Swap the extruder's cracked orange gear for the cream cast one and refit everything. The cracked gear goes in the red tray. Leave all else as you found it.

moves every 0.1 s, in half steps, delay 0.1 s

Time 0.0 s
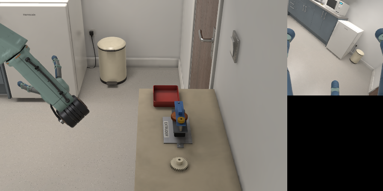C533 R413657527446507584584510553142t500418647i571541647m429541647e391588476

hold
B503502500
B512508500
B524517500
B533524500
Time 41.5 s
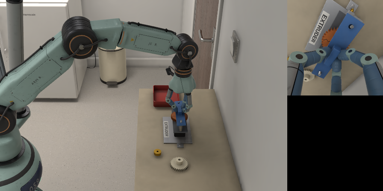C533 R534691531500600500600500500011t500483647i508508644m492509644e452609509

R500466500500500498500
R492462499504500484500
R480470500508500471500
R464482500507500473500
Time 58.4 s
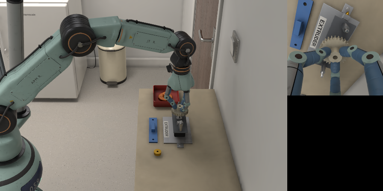C533 R533690533501600500600499492018t500483646i515508646m486509646e451608509

hold
hold
R502502500
R502504498502502500500
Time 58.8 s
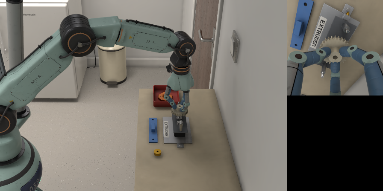C533 R533690533501600500600499491018t500483646i515508646m486509646e451608509

R500506498
R500510500
R500510500
R500510500
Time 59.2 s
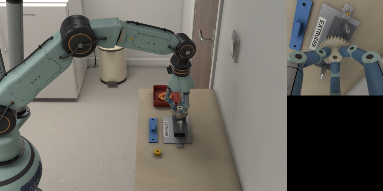C533 R533691533501600501600499490018t500483646i515508646m486509646e451608509

R500510500
R500512500i483492491m514490492
R500512500
R500510500
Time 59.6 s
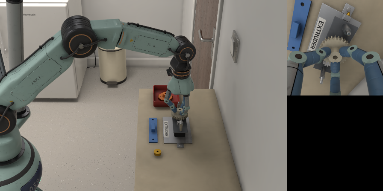C533 R533694533501600501600499490018t500483646i515508646m485509646e452609509

R500510500
R500512500
R500510500
R500508500
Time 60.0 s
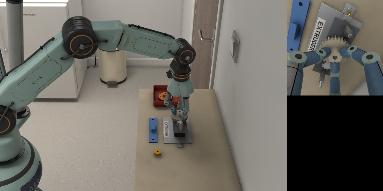C533 R533696533501600501600499490018t500483646i514509646m485508646e452609509

hold
hold
R500500500
hold
hold
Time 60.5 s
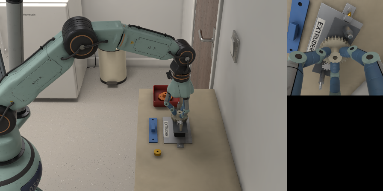C533 R533696533501600501600499490018t500483646i514509646m485508646e452610509

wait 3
Rt500506497i491495495m509495495
Rt500501500i499499500m501499500
Rt500498500i502501500m498501500
Rt500496500i503502500m497502500
Rt500494500i505503500m495503500
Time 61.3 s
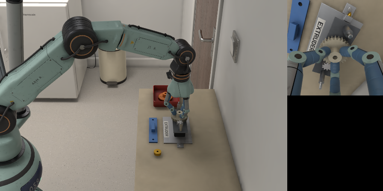C533 R533696533501600501600499490021t500482646i516509647m484509647e452610509

Rt500494500i505503500m495503500
R498500500t500497500m497502500
Rt500499500
R500500500
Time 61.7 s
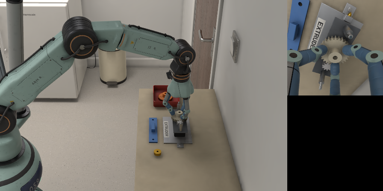C533 R533697533501600501600499490032t500476646i521512646m479512646e452609509

hold
hold
R500484500t500496500i503502500m497502500
R498470500500500496500
R488468499504498482500
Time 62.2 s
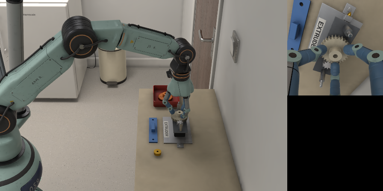C533 R533694533502600501600498490036t500474646i522513646m478513646e452609509

R472476497506496470500
R448488494505494474500
R430504493502492486500
R422524493498492498500
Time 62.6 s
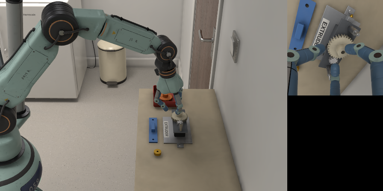C533 R525691532519598505598482494040t500472646i524514646m476514646e440597506

R426540493497492510500
R446548493493494525500
R468546496492496535500
R488528501493498525500
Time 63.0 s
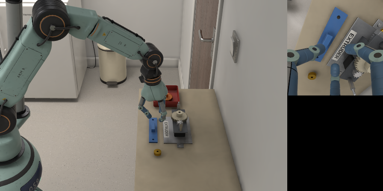C533 R511699531508600502600492499040t500472646i524514646m476514646e434593504

R496510500
R498500500
hold
R500502500i499499500
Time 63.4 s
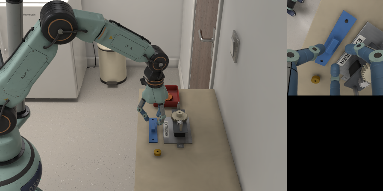C533 R509701531500600500600500500040t500472646i524514646m476514646e439596506

R500510500t500503499i495497498m505497498
R498520500t500499500i500499500m500500501
R498528500t500503499i496498499m504498499
R498532500t500501501i501500501m499500501
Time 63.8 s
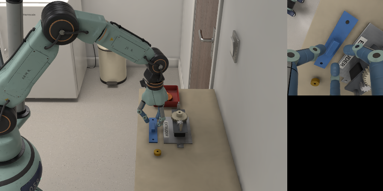C533 R509704531500600500600500500037t500473646i522513646m478513646e440597506

R498528500t500502500i497498499m503498499
R500520500t500502501i500500501m500500501
R500512500t500502499i497498499m504498499
Rt500499500i501501500m499501500
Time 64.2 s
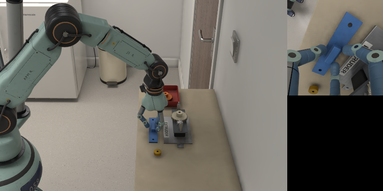C533 R509710531500600500600500500033t500475646i521512646m479512646e442598507

Rt500501500i500500501m499500500
Rt500503501i498499501m503498501
Rm503498501
Rt500504500i496498500m504498500
Rt500505500i495498500m505497500
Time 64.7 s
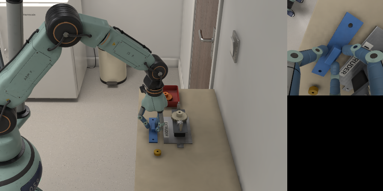C533 R509710531500600500600500500028t500478647i519511647m481511647e442599507

Rt500505500i496498500m505497500
Rt500505500i495497500
Rt500500499i495497500m501500500
Rt500499499m500500499
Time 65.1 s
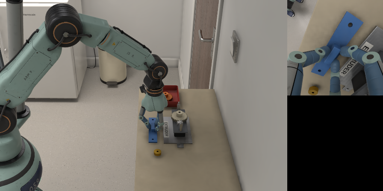C533 R509710531500600500600500500020t500482647i515509647m485509647e442599507

Ri494496499
Rt500503499i497498498m503498498
Rt500508497i493495496m509495496
Rt500512495i490493493m513492493
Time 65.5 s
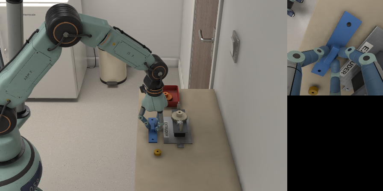C533 R509710531500600500600500500018t500480647i511507647m486509646e442599507

Rt500513495i489491493m512492494
Rm508493496
Rt500511495i491492493m508493495
hold
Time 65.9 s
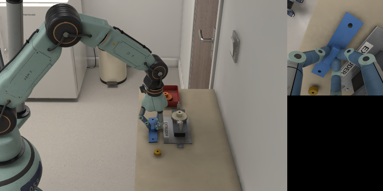C533 R509710531500600500600500500010t500482646i508507645m493507644e442599507

Ri491492494
R500498500
R500486500
R500472500502500498500
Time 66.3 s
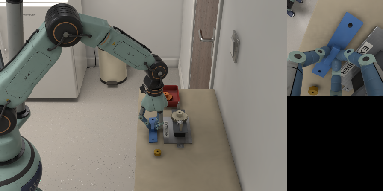C533 R509710531500600500600500500009t500482646i507507644m493507644e442599507

R504450500506500485500
R514430498508500469500
R529418497508500469500
R546418500507500479500
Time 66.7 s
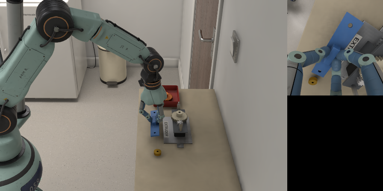C533 R511700531512599503599488500009t500482646i506507645m493507644e434592504

R568426500
R580442502500500502500
R574468501496500518500
R562490502494500534500
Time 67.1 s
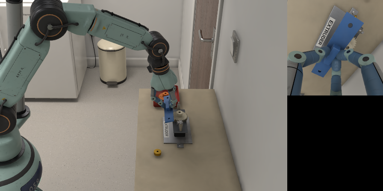C533 R524684531520598506598480499009t500482646i506507645m493507644e435593503

R544510501493500539500
R526520501493498537500
R510516499497500524500
hold
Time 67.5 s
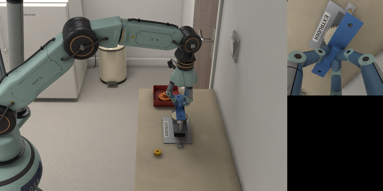C533 R534684531494600501600506500009t500482646i506507645m493507644e455612509

R498500500500500500500
hold
hold
R500502500
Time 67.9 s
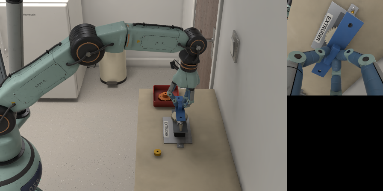C533 R534685531490599501599510500009t500482646i506507645m493507644e457615510

R500504500498500500500
R500508500
R500510500
R500510500
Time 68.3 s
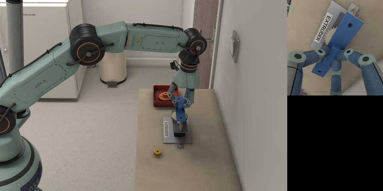C533 R534686531490599500599510500009t500482646i506507645m493507644e457616510

R500510500
R500512500
R500512500
R500510500
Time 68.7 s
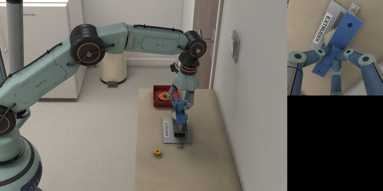C533 R534688531490600500600510500009t500482646i506507644m493507644e457616510

R500512500
R500510500
R500506500
R500504500
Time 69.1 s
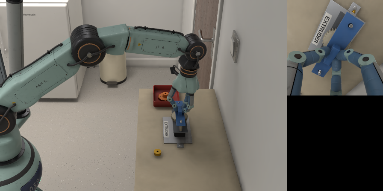C533 R534690531490600500600510500009t500482646i506507644m493507644e457616510

hold
hold
R500500500
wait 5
Rt500509496i494493495m505494496
Rt500503498i502498499m497498500
Rt500496499i512503501m489504502
Rt500494500i515505502m486505503
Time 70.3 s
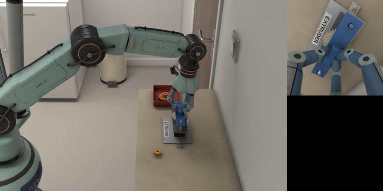C533 R534691531490600500600510500011t500481646i507507644m492507644e457616510

Rt500494501i515505503m485505503
Rt500496501m492503502
Ri503502501
Rt500501500m500501500
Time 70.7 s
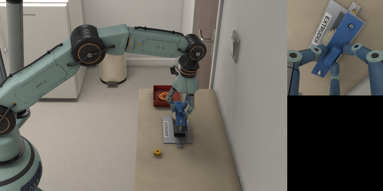C533 R534691531490599500600510500034t500475647i522512647m478512647e458616510

Rt500501500i499500500
hold
hold
hold
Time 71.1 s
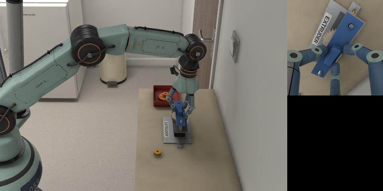C533 R534691531490600500600510500034t500476647i522512647m479513647e458616510

R500486500t500496500i503502500m497501500
R498470500500498498500
R495464493504488484500t500497500
R486470484506476466500
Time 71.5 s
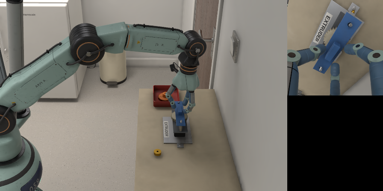C533 R534687531492600501600508502039t500472647i524514647m477513647e457615510

R472480466502458454500
R459494453496442447500
R447512435488436448500
R437526422481436457500
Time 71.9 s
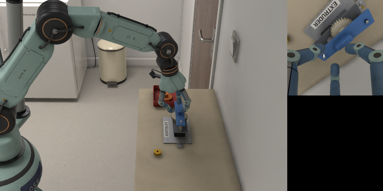C533 R528684522526596505589474536040t500472647i525514647m476514647e437594502

R434536417476436481500
R438546418469436504500
R452554432470436529500
R464558445476438545500
